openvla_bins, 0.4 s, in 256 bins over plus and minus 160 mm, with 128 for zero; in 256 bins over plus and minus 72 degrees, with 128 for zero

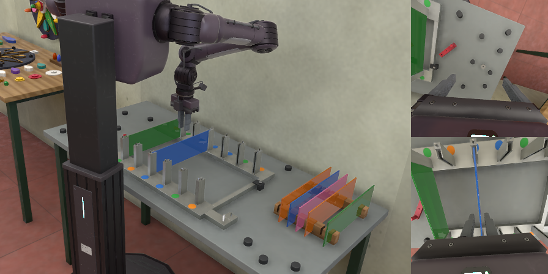R -83 -42 1724, -5 90 44, 72 34 -60, 22. L -431 -278 1949, -6 90 44, -86 -27 44, 110. Base. Camera 891, 6 -90 -44

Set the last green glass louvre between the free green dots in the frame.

128 127 129 128 128 128 51 128 128 130 128 128 128 255 107 107 128
